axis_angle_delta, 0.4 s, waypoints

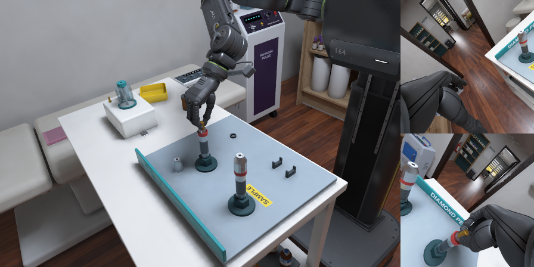R 588 -121 153, 11 1 -99, 99 7 11, 2, tips 12 32 104, 20 50 105, 5 43 104, -9 36 47, -18 35 43. L 482 303 245, 0 0 -100, -100 0 0, 81, tips 13 10 103, 18 -89 104, 3 -89 105, -11 -90 102, -24 -88 86. Base. Camera 898 385 540, -42 -70 -58, -82 57 -10

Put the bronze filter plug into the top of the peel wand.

right position: 0.2 -0.1 1.3; rotation: -0.05 0.11 0.99 3.3; gripper: 0.4; thumb: 0.0 -0.1 0.0; index: 0.0 0.2 0.0; middle: 0.0 0.2 0.0; ring: 0.0 0.0 0.0; little: 0.0 0.0 0.0
left position: 0.0 0.0 0.0
base: 0.0 0.0 0.0
